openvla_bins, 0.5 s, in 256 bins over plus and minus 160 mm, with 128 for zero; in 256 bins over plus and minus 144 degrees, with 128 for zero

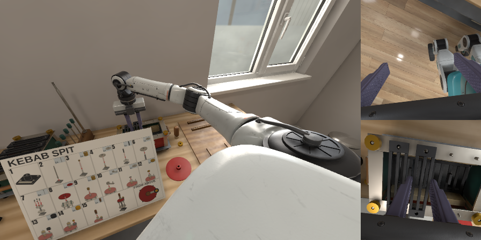R -230 48 634, 0 79 62, 94 -20 26, 33. L -312 276 -36, 0 79 61, 61 -48 62, 128. Base. Head -52 38. Camera 561, 0 -79 -61

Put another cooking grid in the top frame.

128 134 133 128 128 128 47 128 128 128 128 128 128 255 128 128 128 128 128
